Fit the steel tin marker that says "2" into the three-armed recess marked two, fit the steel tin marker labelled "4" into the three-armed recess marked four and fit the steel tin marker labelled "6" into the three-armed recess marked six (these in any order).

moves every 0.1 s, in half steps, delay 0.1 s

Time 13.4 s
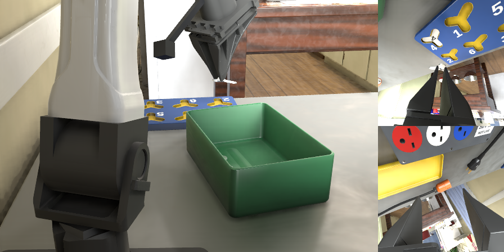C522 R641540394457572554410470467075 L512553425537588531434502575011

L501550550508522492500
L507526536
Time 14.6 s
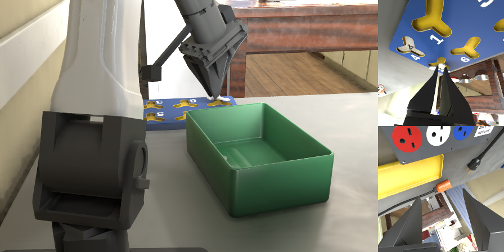C522 R641540394457572554410470467075 L511562430542587527442503581011

L512524510496498492500
hold
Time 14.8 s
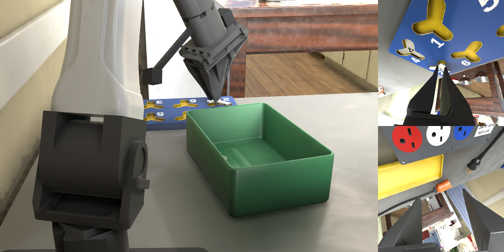C522 R641540394457572554410470467075 L511564430542587526441505581011

L510516510
hold
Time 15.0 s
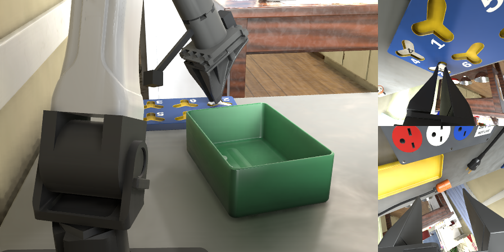C522 R641540394457572554410470467075 L511564430543587526441505581011

hold
L508512508498498494510
L508512508498498494506
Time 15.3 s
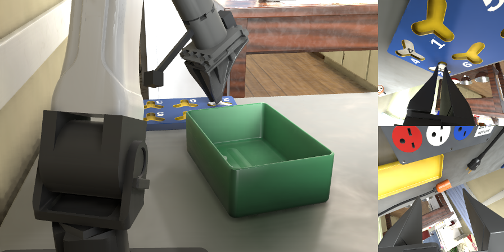C522 R641540394457572554410470467075 L511564430543586526441505581011

hold
L506512508498498496500
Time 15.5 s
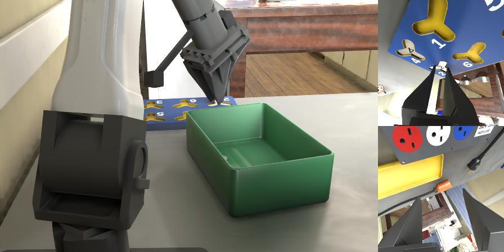C522 R641540394457572554410470467075 L511564430544586526441506581017

L506504504
L510466492500502498500
L511426472502504500500
L516410424498506504500
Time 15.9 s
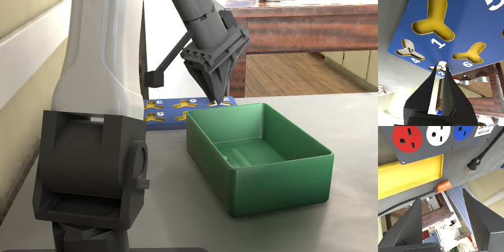C522 R641540394457572554410470467075 L512564430544586526442506581017

L521400375496508506506
L532398341498510506500
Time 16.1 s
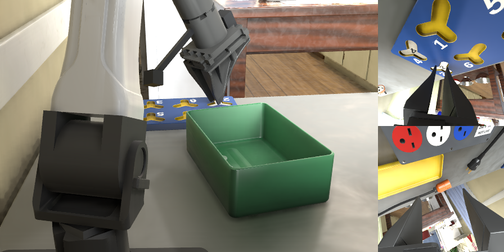C522 R641540394457572554410470467075 L512560427544587524443506582019

L535422313496510506500
L537456311494508506500
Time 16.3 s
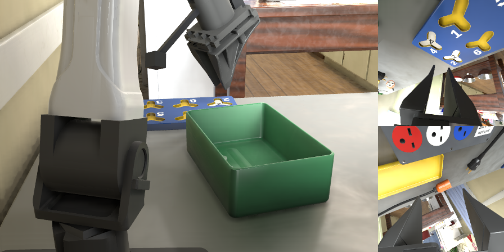C522 R641540394457572554410470467075 L516551417545586526446503584023

L535482321496506504500
L535500325498506502500
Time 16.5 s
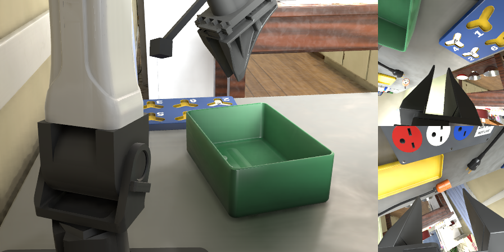C522 R641540394457572554410470467075 L519547407546586524449503586023

L533508329500506502500
L532514349502504500500
